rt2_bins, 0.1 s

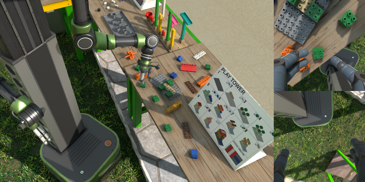R 72 -222 846, 0 0 -100, 100 0 0, 126, tips 0 -75 146, 12 74 147, -12 74 147. L 285 384 838, 2 1 -100, 25 -97 -1, 46, tips 0 32 145, 12 -31 147, -12 -31 147. Base. Camera 823 -417 1942, -37 50 -79, 80 60 0

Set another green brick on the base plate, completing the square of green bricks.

0 128 128 128 128 128 128 0 128 128 128 128 128 128 128 128 128 126 128 128 128 128 138 161 128 128 128 128 128 128 128 128 128 128 128 128
